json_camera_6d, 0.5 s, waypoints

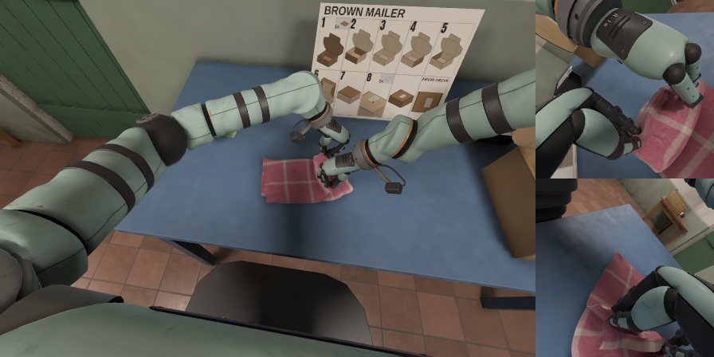R 154 13 564, 2 49 87, -99 -12 8, 0, tips 12 30 106, 17 41 105, 4 41 106. L 166 -68 589, 2 48 88, -99 -12 9, 0, tips 12 -28 104, 19 -38 104, 4 -39 104. Base. Head 9 54. Camera 562, -2 -49 -87
{"right": {"position": [0.154, 0.013, 0.564], "rotation": [-0.144, 0.866, -0.478, -0.989, -0.119, 0.084], "gripper": 0.000, "thumb": [0.012, 0.030, 0.106], "index": [0.017, 0.041, 0.105], "middle": [0.004, 0.041, 0.106]}, "left": {"position": [0.166, -0.068, 0.589], "rotation": [-0.149, 0.867, -0.475, -0.989, -0.122, 0.088], "gripper": 0.000, "thumb": [0.012, -0.028, 0.104], "index": [0.019, -0.038, 0.104], "middle": [0.004, -0.039, 0.104]}, "base": [0.000, 0.000, 0.000], "head": [0.149, 0.948]}

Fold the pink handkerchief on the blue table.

{"right": {"position": [0.152, 0.012, 0.563], "rotation": [-0.144, 0.866, -0.479, -0.989, -0.119, 0.082], "gripper": 0.000, "thumb": [0.014, 0.051, 0.098], "index": [0.016, 0.029, 0.100], "middle": [0.004, 0.034, 0.103]}, "left": {"position": [0.164, -0.069, 0.587], "rotation": [-0.150, 0.866, -0.478, -0.989, -0.124, 0.087], "gripper": 0.000, "thumb": [0.013, -0.037, 0.102], "index": [0.017, -0.032, 0.101], "middle": [0.004, -0.038, 0.103]}, "base": [0.000, 0.000, 0.000], "head": [0.149, 0.948]}
